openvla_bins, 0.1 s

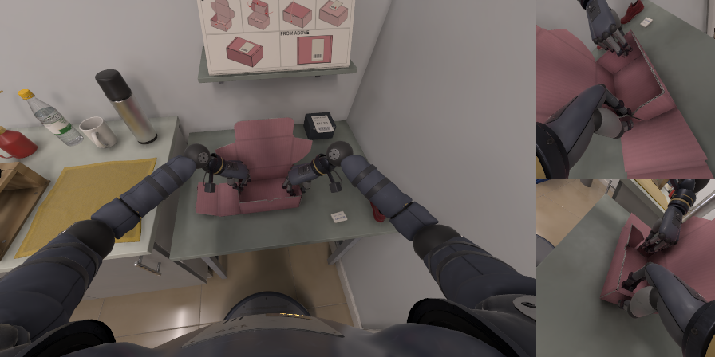R 103 52 731, 1 59 81, -100 -3 4, 9, tips 12 33 124, 22 55 123, 6 60 120, -10 44 56, -22 42 51. L -103 32 754, -1 55 83, -96 22 -16, 0, tips 13 -35 124, 23 -48 125, 6 -51 124, -10 -42 59, -22 -41 53. Base. Head -3 54. Camera 671, 0 -59 -81

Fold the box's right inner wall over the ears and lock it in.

128 128 128 128 128 128 0 128 128 128 128 128 128 128 128 128 128 128 128 128 128 128 128 128 128 128 128 128 0 128 128 128 128 128 128 128 128 128 128 128 128 128 128 128 128 128 128 128 128
